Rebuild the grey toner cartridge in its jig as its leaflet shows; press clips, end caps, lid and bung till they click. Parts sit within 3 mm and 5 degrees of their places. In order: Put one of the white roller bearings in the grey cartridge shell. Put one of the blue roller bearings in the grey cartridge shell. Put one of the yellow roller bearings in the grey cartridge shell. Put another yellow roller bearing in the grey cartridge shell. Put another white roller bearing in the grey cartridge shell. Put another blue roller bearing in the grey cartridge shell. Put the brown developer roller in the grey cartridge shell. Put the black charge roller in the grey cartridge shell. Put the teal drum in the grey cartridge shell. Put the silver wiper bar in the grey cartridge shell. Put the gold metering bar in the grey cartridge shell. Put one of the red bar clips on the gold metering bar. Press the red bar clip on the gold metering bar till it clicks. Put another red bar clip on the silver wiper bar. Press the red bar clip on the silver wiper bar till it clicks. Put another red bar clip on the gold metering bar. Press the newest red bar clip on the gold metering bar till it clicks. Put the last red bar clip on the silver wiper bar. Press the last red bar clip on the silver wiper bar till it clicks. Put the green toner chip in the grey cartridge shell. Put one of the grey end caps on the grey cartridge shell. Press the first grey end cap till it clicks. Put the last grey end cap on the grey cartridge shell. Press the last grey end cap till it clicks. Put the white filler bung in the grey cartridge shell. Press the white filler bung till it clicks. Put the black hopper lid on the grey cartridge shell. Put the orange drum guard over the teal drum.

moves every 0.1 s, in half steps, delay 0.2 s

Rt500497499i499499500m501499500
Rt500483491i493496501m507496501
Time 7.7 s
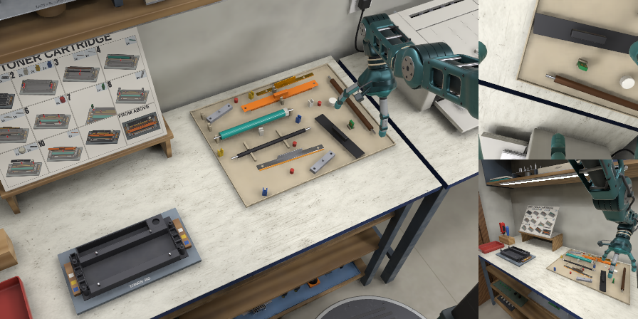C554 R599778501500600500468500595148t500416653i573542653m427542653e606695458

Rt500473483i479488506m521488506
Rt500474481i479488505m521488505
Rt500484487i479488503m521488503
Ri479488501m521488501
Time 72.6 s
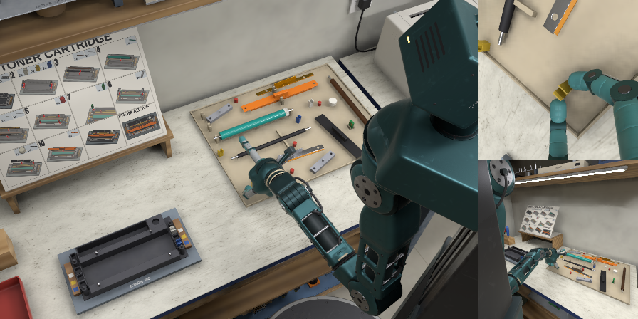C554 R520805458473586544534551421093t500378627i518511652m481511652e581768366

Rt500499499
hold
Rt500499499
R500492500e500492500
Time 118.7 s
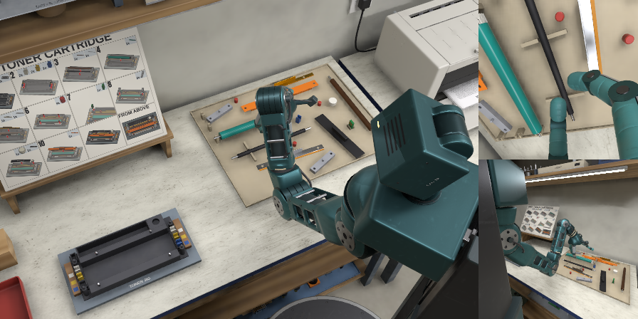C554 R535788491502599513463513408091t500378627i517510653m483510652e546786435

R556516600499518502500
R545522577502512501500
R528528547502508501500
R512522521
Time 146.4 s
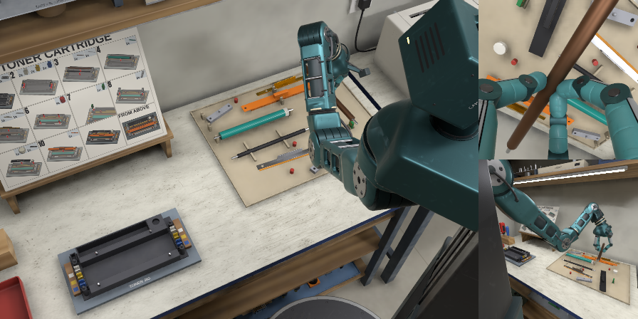C554 R568768508502600503415503448007t500478652i506504647m494504647e561744441

R416508402505476494500
R414506401506470492500
R413504402509468491500
R413504402509466491500
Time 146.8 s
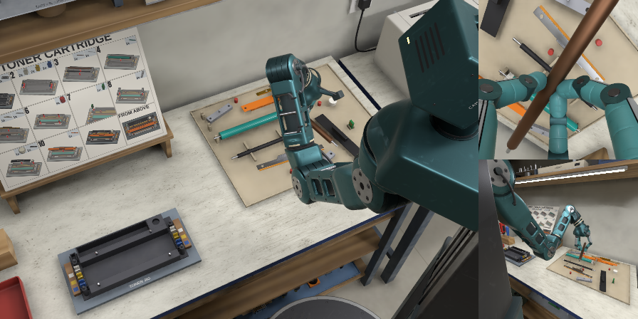C554 R549770488506600507423509436007t500478652i506504647m494504647e552755425

R413504402507464493500
R413506405506464495500
R412508407506466495500
R411508408506466495500
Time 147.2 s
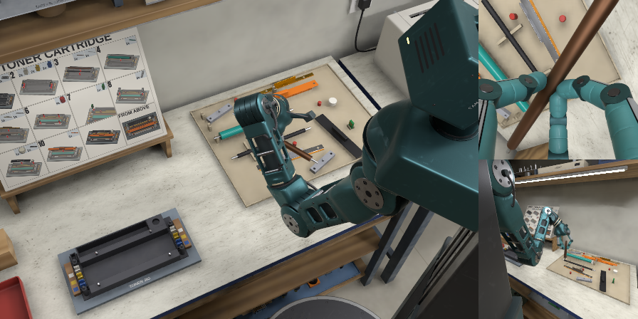C554 R528771466510598517445519419007t500478652i506504647m494504647e547762408

R407506410508464496500
R405506414508464496500
R401506416510464497500
R400508420511464498500
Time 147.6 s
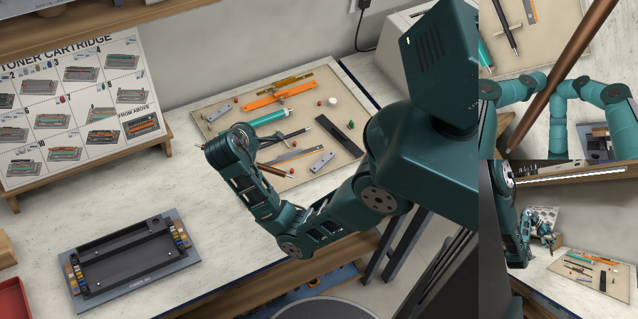C554 R508772447508596525468527409007t500478652i506504647m494504647e543764395

R399510422510464500500
R398512423510466500500
R398514423510466500500
R398518423509466501500
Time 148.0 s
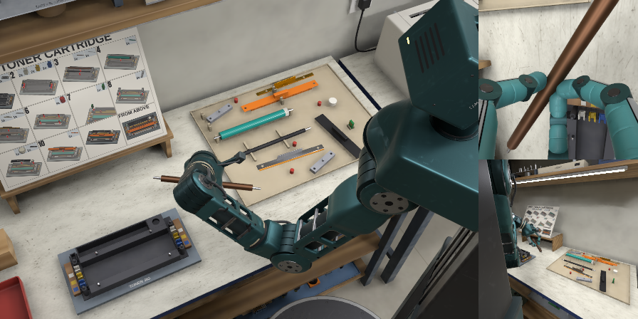C554 R487774431503594534493535406007t500478652i506504647m494504647e538764386

R399524424510466503500
R401532426509466504500
R403540430509466504500
R407552437509466504500
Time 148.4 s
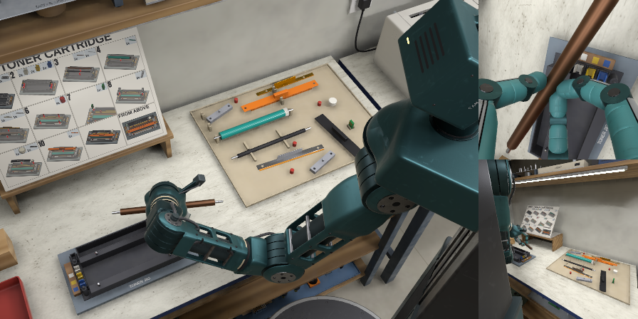C554 R465779415494591542516542411007t500478652i506504647m494504647e532761379

R412564444511464505500
R435564460506472505500
R464554479502482504500
R483534493
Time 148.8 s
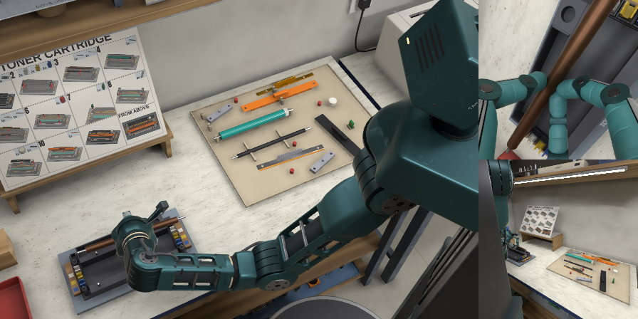C554 R447788404483587545534549419007t500478652i506504647m494504647e527758373

R496516499500496503500
hold
hold
hold
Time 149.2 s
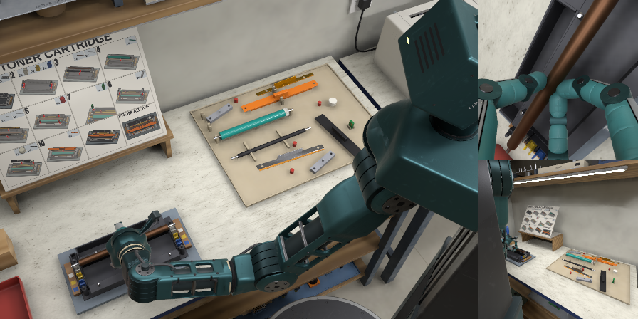C554 R442796402477586545539551423007t500478652i506504647m494504647e527758373

R500506500
R500510500498502499500
R500512500
R500510500
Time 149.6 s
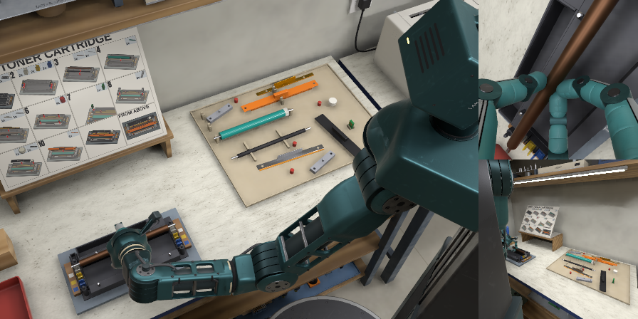C554 R442797402477586545539550423007t500478652i506504647m494504647e527758373

R500510500
R500510500
R500510500
R500508500
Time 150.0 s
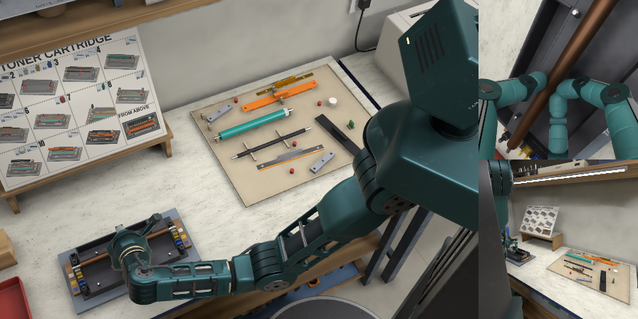C554 R442800402478587545539550422007t500478652i506504647m494504647e526758373

R500504500
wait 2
Rt500529484i479488482m521488482
Rt500517492i492495494m508495494
Rt500502499i509505503m491505503
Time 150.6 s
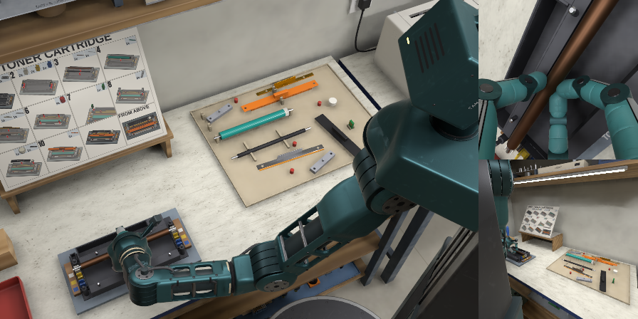C554 R442801402478587545539550422007t500478652i506504647m494504647e526758373

Rt500497501i516509506m484509506
Rt500497501i517510506m483510506
Rt500496501i513507504m488507504
Rt500498500i504502501m496502501
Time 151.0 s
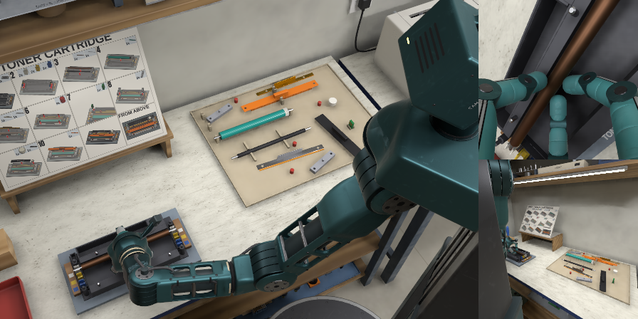C554 R442801402478587545539550422017t500478652i513507650m487507649e526758373

hold
Ri498499499m501499499
Rt500501500
hold
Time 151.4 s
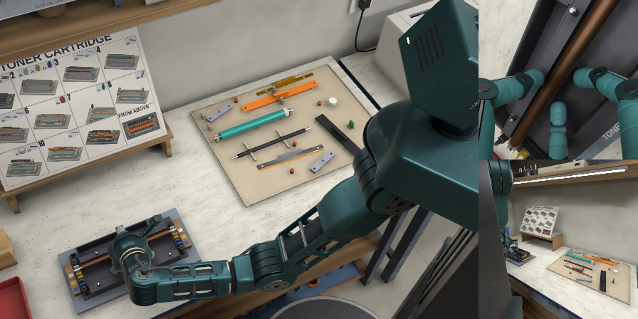C554 R442801402478587545539550423036t500474652i523513653m477513653e526758373

hold
R500490500
R502476501
R506452505498502499500
R519434514497508498500
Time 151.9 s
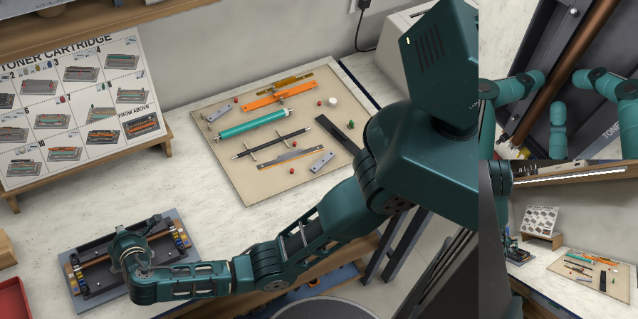C554 R442800402478587545539550423034t500475652i522513652m478513652e526758373

R543438539492516497500
R567456568491522496500
R579476585489526495500
R580490590486528495500
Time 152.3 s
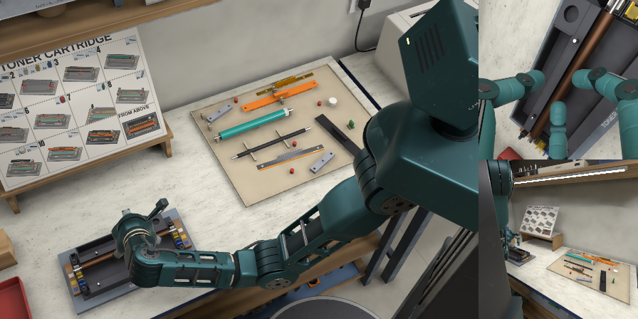C554 R449788407483589543533546418034t500475652i522513652m478513652e528758374

R577502591486528495500
R576510592488530496500
R578516594487532498500
R575518594484534498500
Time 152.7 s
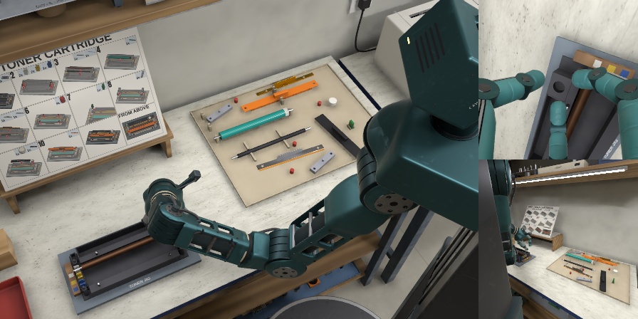C554 R466786426493593536517537408034t500475652i522513652m478513652e534762382

R575518594482536497500
R575516594481538499500
R575516594482540501500
R578514594483540503500
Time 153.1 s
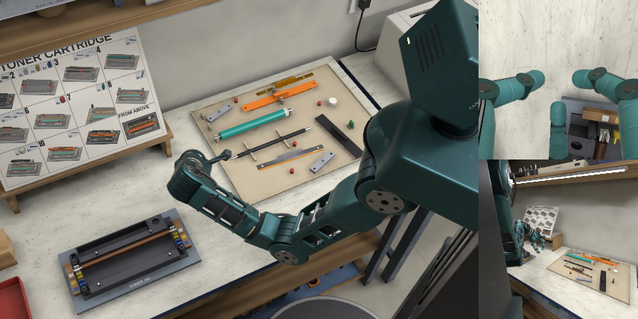C554 R484790445502597524493524403034t500475652i522513652m478513652e538763391

R581510589483536503500
R585508587485532504500
R587508585489528505500
R588508583492524504500
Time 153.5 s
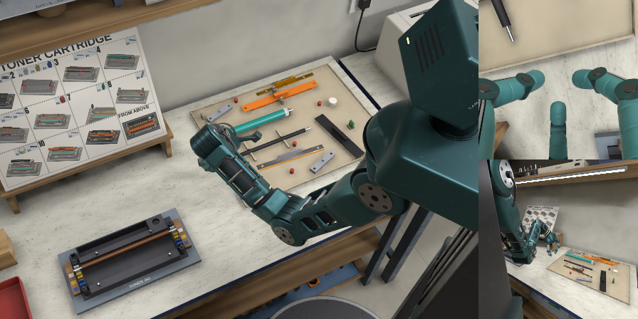C554 R501793464504599510465511407034t500475652i522513652m478513652e541762402

R587508585493518503500
R584508585493514503500
R577510588496512502500
R569514582497510500500
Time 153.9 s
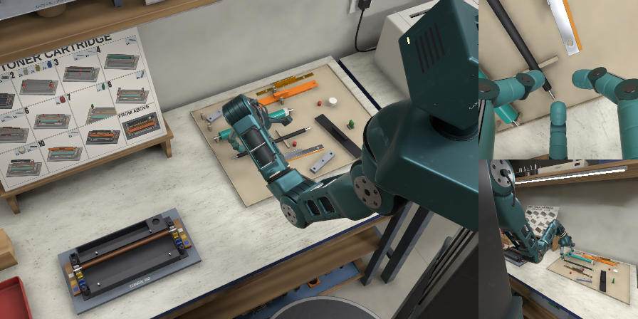C554 R520795481502600502450503413034t500475652i522513652m478513652e546760412

R547522558499508502500
R523528534
R508518513
R500506503
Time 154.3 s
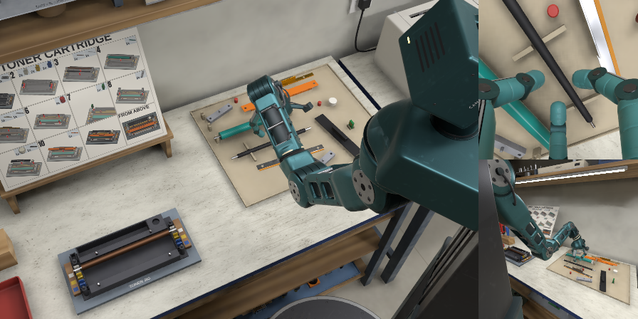C554 R533798495500600499445499417034t500475652i522513652m478513652e550756423

hold
hold
R500510500i499499500m501499500
R499522502500498500500t500504499i496497499m504498499
